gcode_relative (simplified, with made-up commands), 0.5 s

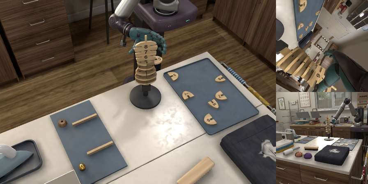R 420 -323 1120, 93 -36 0, 36 93 -5, 96, tips 15 -27 115, 21 118 117, 4 119 118, -13 120 114, -29 115 93. Base. Camera 1223 -823 1950, -57 32 -75, 48 88 1

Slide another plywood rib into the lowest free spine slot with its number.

G91 G1 X29.8 Y-13.6 Z0.7 A0.6 B-0.3 C0.5 S96.0
M100 (thumb) 0.0 0.4 1.0
M100 (index) -0.1 -3.5 1.8
M100 (middle) 0.1 -3.8 2.4
M100 (ring) 0.1 -2.7 1.5
M100 (little) 0.0 -1.9 2.1
